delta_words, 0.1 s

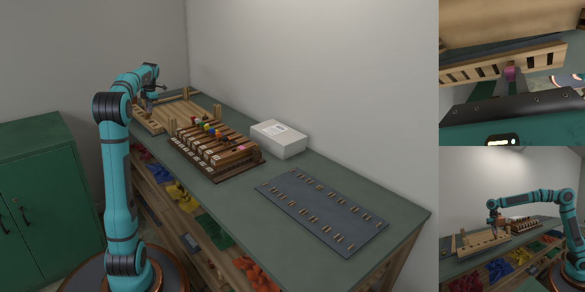R -402 647 1482, -16 99 0, 62 10 -78, 16. Base. Camera 1610, 0 51 86, 100 1 0

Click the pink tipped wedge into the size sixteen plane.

R up 2 tipaway 1 close 16 B500500500
